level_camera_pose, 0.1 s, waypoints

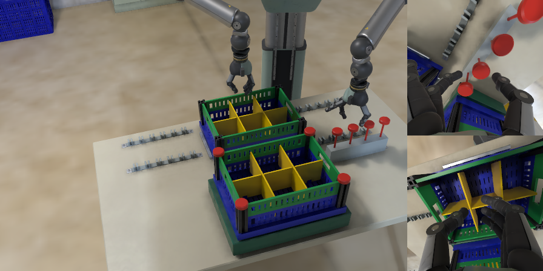R 97 1078 1556, 0 100 0, 100 0 9, 24, tips 0 -22 145, 23 20 147, 0 20 147, -23 19 147. L 528 1122 1378, 1 100 0, 71 -1 -70, 57, tips 0 42 145, 23 -101 130, 0 -32 146, -23 -101 131. Base. Camera 1314, -4 65 76, 100 6 0
R524769639500600500600500509024t500500500i500500500m500500500r500500500 L632780595501600500571499430057t500500500i500500500m500500500r500500500 B500500500

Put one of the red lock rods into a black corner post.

R524769639501600500600499509024 L633781592501600500570499429057t500497500i500498500m500495500r500498498 B500499500
